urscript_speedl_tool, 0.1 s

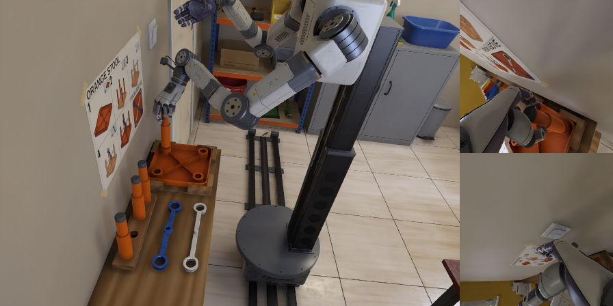R -96 295 1145, -3 -14 -99, -90 43 -3, 96, tips 15 -12 123, 21 106 124, 4 106 125, -13 107 122, -28 104 102. L -174 656 1009, 0 100 -1, 58 1 82, 34, tips 15 -22 124, 24 -72 125, 7 -71 125, -10 -40 66, -21 -39 59. Base. Camera 839, 6 62 78, 99 -10 0

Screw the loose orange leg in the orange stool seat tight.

speedl(in_tool([0.000, 0.000, 0.000, 0.00, 0.00, 0.00]), a=5) # right
rq_move(0) # right
set_thumb([0.000, 0.000, 0.000]) # right
set_index([0.000, 0.000, 0.000]) # right
set_middle([0.000, 0.000, 0.000]) # right
set_ring([0.000, 0.000, 0.000]) # right
set_little([0.000, 0.000, 0.000]) # right
speedl(in_tool([0.000, 0.000, 0.000, 0.00, 0.00, 0.00]), a=5) # left
rq_move(185) # left
set_thumb([-0.001, -0.094, -0.001]) # left
set_index([-0.010, 0.040, 0.000]) # left
set_middle([0.000, 0.040, 0.000]) # left
set_ring([0.000, 0.000, 0.000]) # left
set_little([0.000, 0.000, 0.000]) # left
set_base([0.000, 0.000, 0.00])
